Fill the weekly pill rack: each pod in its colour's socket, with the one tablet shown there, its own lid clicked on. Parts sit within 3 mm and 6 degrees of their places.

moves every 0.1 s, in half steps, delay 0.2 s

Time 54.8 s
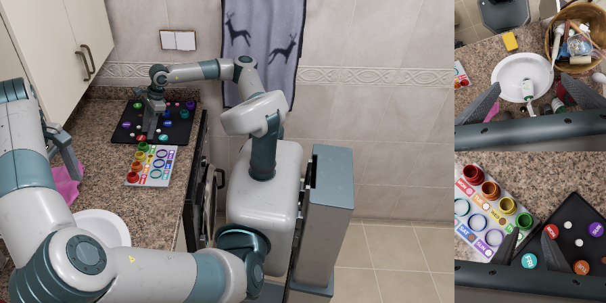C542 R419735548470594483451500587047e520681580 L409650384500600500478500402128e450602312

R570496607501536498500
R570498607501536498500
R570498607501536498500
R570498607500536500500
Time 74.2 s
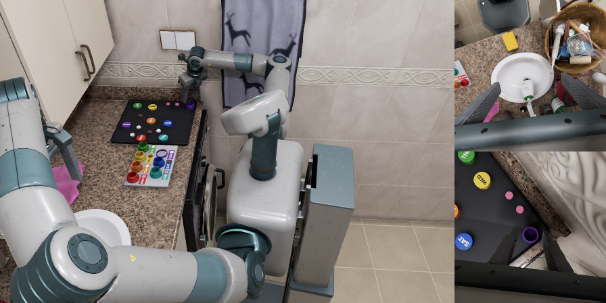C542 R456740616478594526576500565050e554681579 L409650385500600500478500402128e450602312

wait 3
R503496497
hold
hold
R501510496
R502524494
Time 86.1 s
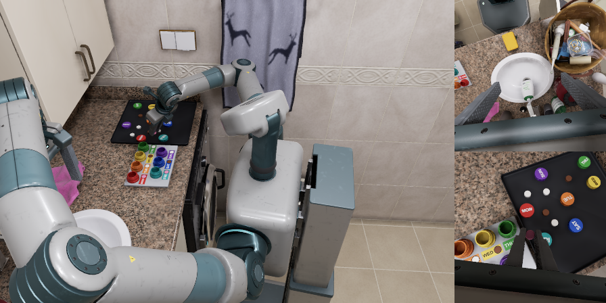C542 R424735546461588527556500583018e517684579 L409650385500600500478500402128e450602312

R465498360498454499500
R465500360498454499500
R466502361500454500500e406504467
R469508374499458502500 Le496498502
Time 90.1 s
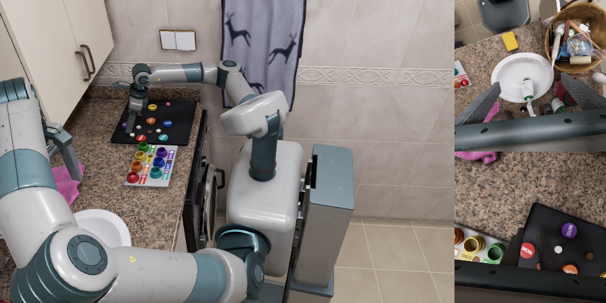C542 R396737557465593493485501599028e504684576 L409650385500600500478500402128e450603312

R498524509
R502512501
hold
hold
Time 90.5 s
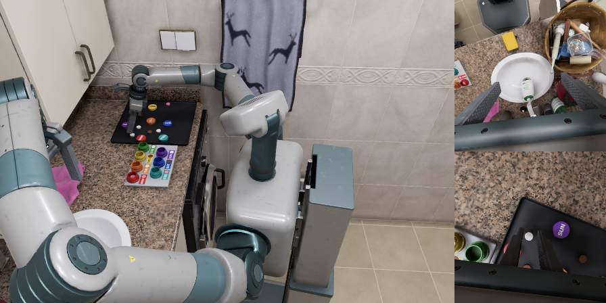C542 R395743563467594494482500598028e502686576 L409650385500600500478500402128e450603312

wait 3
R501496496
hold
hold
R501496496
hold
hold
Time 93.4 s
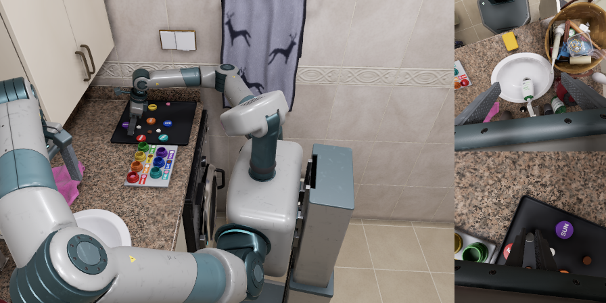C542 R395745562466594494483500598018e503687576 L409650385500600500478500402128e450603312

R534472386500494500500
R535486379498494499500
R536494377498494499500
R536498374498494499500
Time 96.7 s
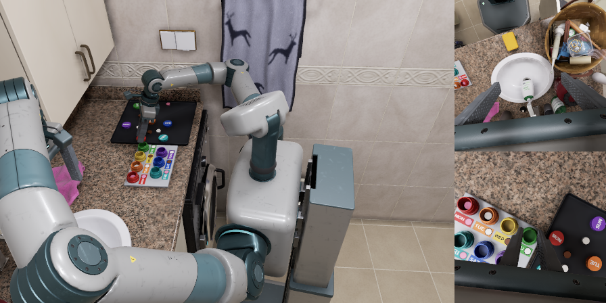C542 R412734541467594491474500597029e512683579 L409650385500600500478500402128e450603312

R509522600
R508534579
R505540548
R503536525
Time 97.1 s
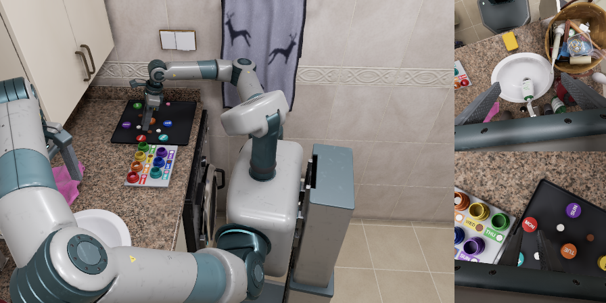C542 R413736561467594490474501597029e519683580 L409650385500600500478500402128e450602312

R501522508
hold
hold
hold
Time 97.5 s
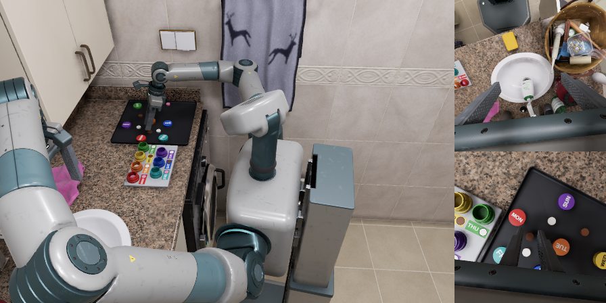C542 R414743568467594491474501597029e521685580 L409650385500600500478500402128e450602312

R503512497
R501528496
R501538496
R500534497
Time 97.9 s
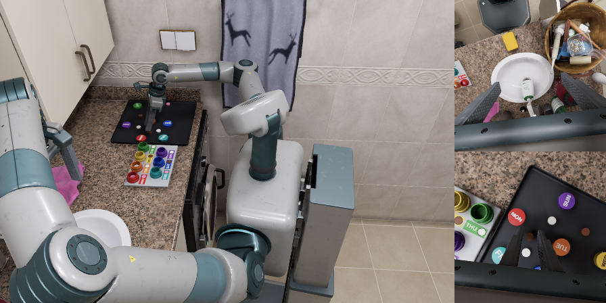C542 R414744568467594491474500597029e521685580 L409650384500600500478500402128e450602312

R501522498
hold
hold
hold
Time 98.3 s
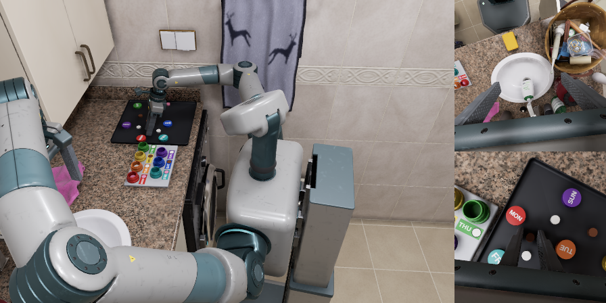C542 R414750567467594491474500597029e521687580 L409650385500600500478500402128e450602312

R503496497500500500484
hold
hold
hold
R501494498
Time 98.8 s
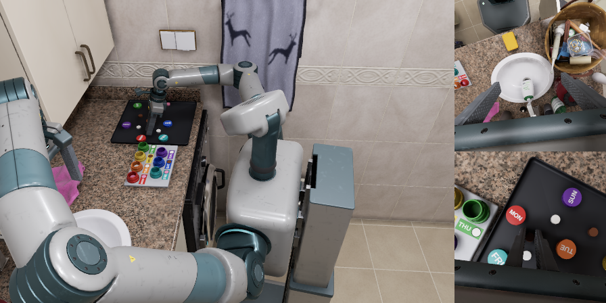C542 R414750567467594491474500597019e521687580 L409650385500600500478500402128e450602312

R501478498
R499456494
R499432479
R499420458
R498430426
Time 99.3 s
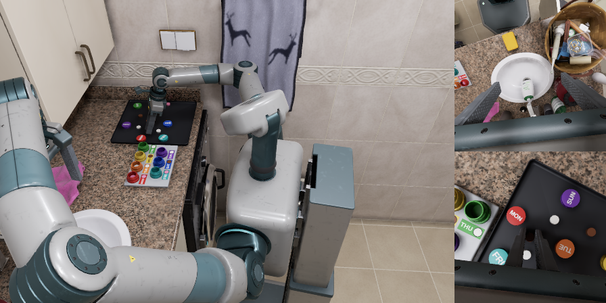C542 R414747567467594491474500597019e521686580 L409650385500600500478500402128e450602312

R496448401
R495472382e460488495
R493486376
R495496374
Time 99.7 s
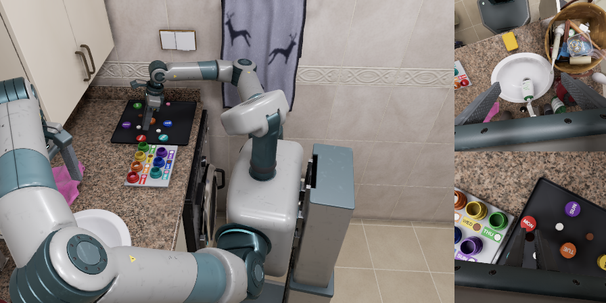C542 R413736557467594491475500597019e518684580 L409650384500600500478500402128e450602312

R496502375
R498512389
R498522408
R498528436
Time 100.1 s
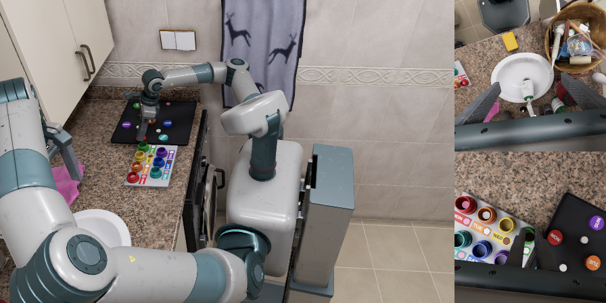C542 R412735537467594492475500597019e510683578 L409650384500600500478500402128e450602312

R499528463
R501520483
hold
hold
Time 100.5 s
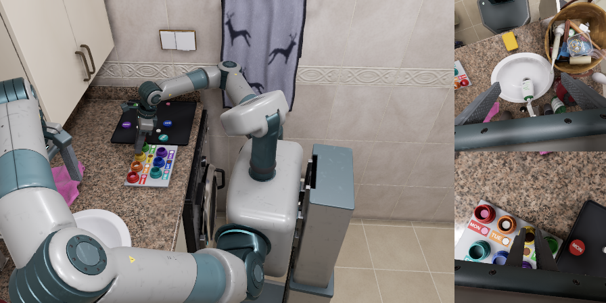C542 R411739524467594491474500597019e504685576 L409650384500600500478500402128e450602312

hold
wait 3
R502498501
hold
hold
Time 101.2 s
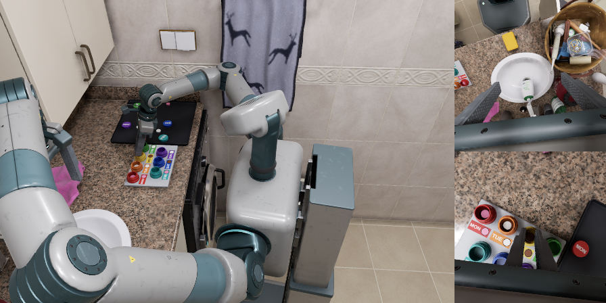C542 R411741524467594491474500597019e504686576 L409650384500600500478500402128e450602312

hold
R501502498
R501504498502500501510
R501504498502500501507
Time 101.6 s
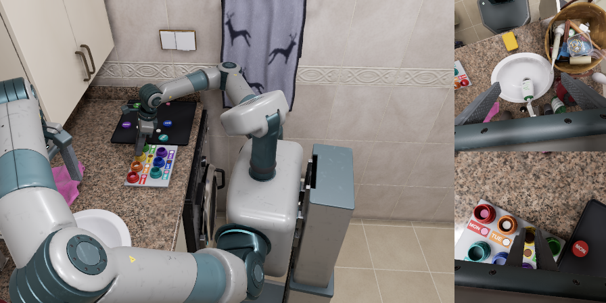C542 R411741524467594491474500597019e504686577 L409650384500600500478500402128e450602312

R501498498
R505482504500500500500
R507466514
R513458541500498500500
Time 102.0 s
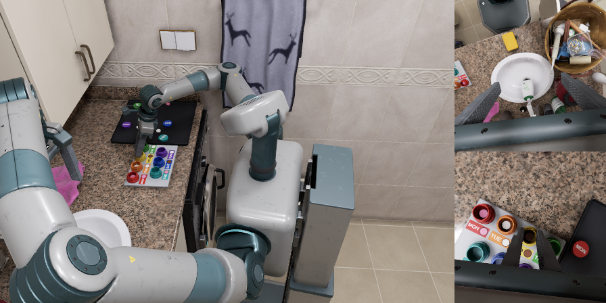C542 R411741524467594492474500597026e504686577 L409650384500600500478500402128e450602312

R520464571500496500500
R528476595500494500500
R531486608500494500503e568490515
R531492613500494500500e568490512
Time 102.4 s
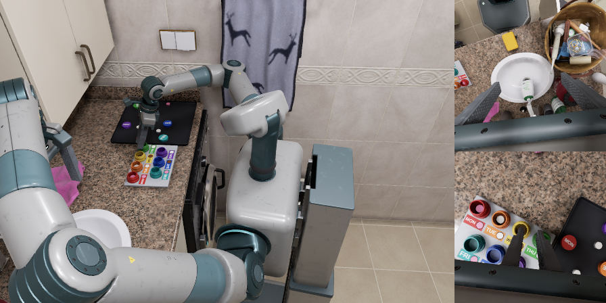C542 R413736532467594491473500596026e508684578 L409650384500600500478500402128e450602312

R531496616500494500500
R533502615500494500500
R531510611500494500500
R528522595
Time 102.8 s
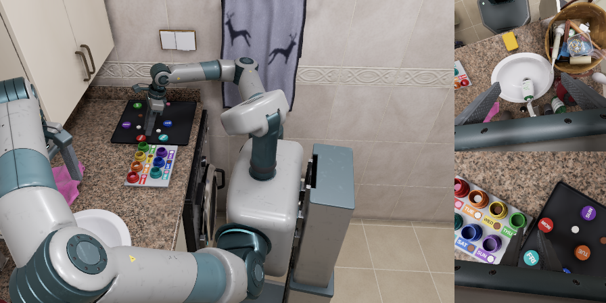C542 R418735551468594489469500595029e520683580 L409650385500600500478500402128e450602312

R522536575502496501500
R514540545
R508534522
R505522507
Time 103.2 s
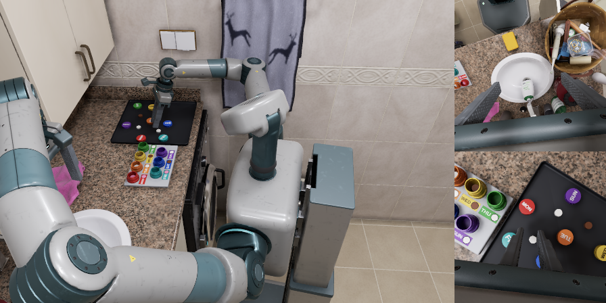C542 R423739567468594488467501594029e529683581 L409650385500600500478500402128e450602312

hold
hold
hold
hold
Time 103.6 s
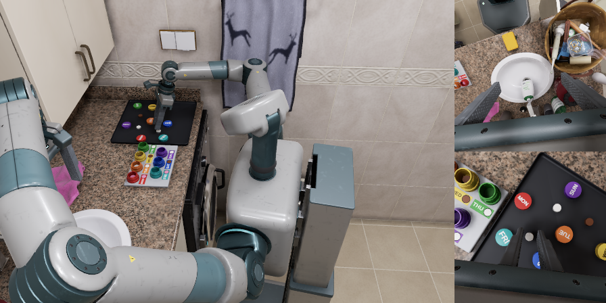C542 R423743569467594488466500594029e530684581 L409650384500600500478500402128e450602312

R503512497
R503528497
R503538497
R501532498
R501520498
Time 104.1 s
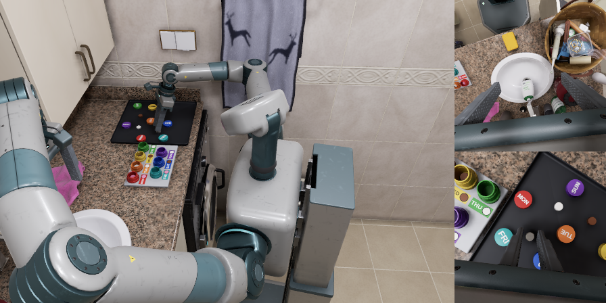C542 R423746569468594488466500594029e530685581 L409650385500600500478500402128e450602312

hold
hold
hold
hold
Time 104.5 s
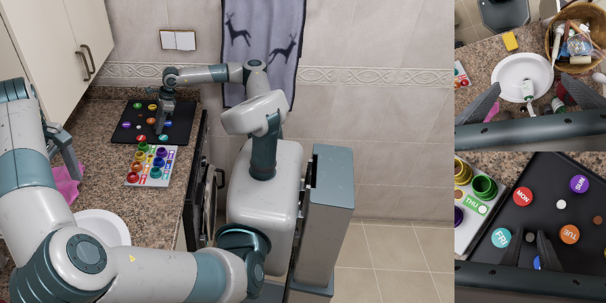C542 R423750569467594488466500594029e530686581 L409650385500600500478500402128e450602312

hold
R501498498501498498484
hold
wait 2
R500486497
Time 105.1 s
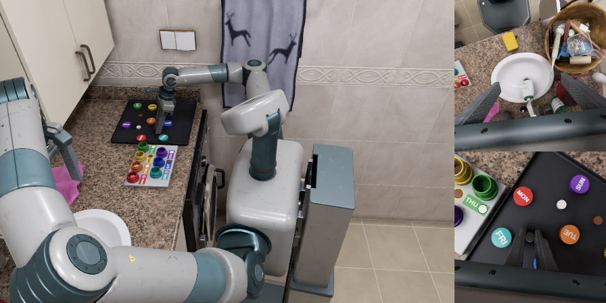C542 R423750569468594488466500594018e530686581 L409650385500600500478500402128e450602312

R500468497
R497444487
R493424471
R483424445
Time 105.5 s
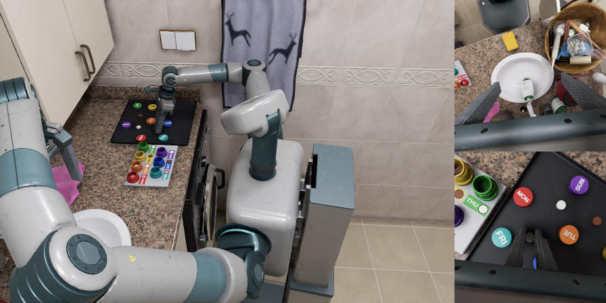C542 R423749569468594488466500594018e530685581 L409650385500600500478500402128e450602312

R473436419
R464462398e443492497
R462482386e431494493
R463500390e432498491
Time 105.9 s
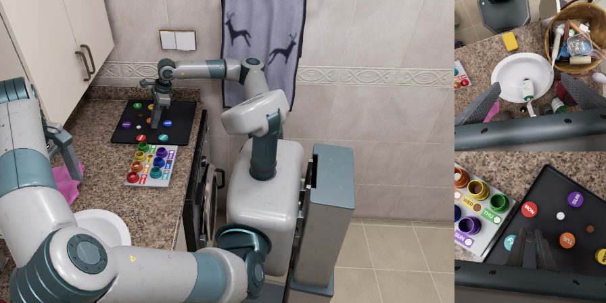C542 R421737562468594489466500594018e526684580 L409650384500600500478500402128e450602312

R469514402499500502500
R477524427
R487530453
R495524475
